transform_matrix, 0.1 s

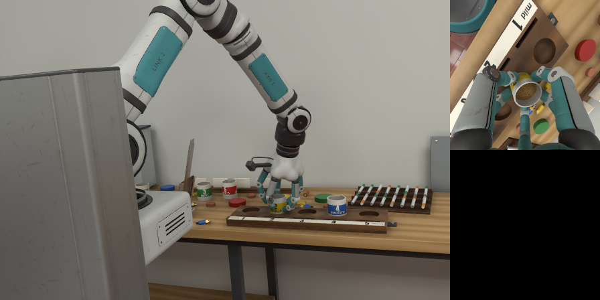R 556 -168 48, 16 27 -95, 96 -25 9, 44, tips 0 -30 145, 29 -10 146, 18 25 146, -18 24 146, -30 -10 147. Base. Camera -591 -510 427, 91 38 -18, 37 -92 -9
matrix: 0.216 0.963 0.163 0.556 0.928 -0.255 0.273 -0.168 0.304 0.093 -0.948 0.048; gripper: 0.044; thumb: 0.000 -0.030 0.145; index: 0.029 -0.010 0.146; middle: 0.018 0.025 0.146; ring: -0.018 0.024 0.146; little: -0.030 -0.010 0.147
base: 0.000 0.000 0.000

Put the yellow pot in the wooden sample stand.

matrix: 0.216 0.963 0.163 0.556 0.928 -0.254 0.273 -0.168 0.304 0.092 -0.948 0.047; gripper: 0.045; ring: -0.017 0.025 0.146; little: -0.030 -0.009 0.147
